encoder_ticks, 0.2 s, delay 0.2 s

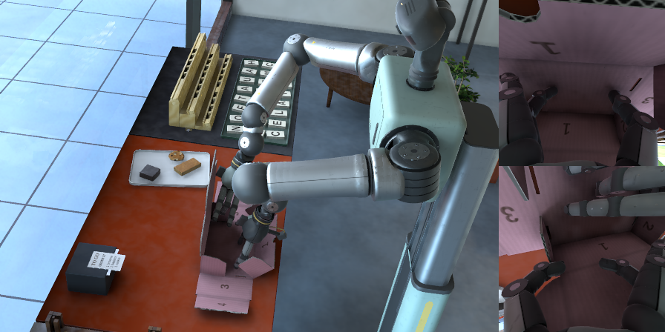R joints 76 42 -109 107 -36 -23 46, 516 -83 85, 31 36 -88, -16 93 32, 47, tips 0 -32 128, 23 101 130, 0 32 131, -23 101 130. L joints 79 5 -124 101 -59 -38 95, 438 15 21, 35 0 -94, -1 100 0, 80, tips 0 52 145, 23 -97 134, 0 -46 147, -23 -103 129. Torso joints 897. Base. Camera 367 1333 1344, 4 -80 -60, -99 -11 8
2908,2521,811,3269,1642,1784,2576,47,0,-32,128,23,101,130,0,32,131,-23,101,130,2948,2110,634,3196,1378,1621,3134,80,0,52,145,23,-97,134,0,-46,147,-23,-103,129,897,0,0,2048

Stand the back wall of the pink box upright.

2893,2521,807,3255,1658,1792,2563,50,0,-35,130,23,102,130,0,32,130,-23,102,130,2932,2080,628,3148,1354,1641,3135,103,0,52,145,23,-101,131,0,-69,146,-23,-103,129,895,0,0,2048
